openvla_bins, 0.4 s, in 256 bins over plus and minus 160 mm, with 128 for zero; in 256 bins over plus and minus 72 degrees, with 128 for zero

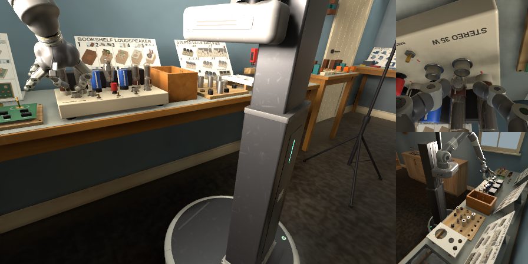R -443 -171 727, -18 49 85, -97 6 -25, 31, tips 0 -28 176, 30 125 156, 0 26 178, -30 124 157. Base. Camera 1086, 4 -91 -41

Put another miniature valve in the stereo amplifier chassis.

129 129 130 125 128 127 52 128 128 128 128 128 128 128 128 128 128 128 128 128 128 128
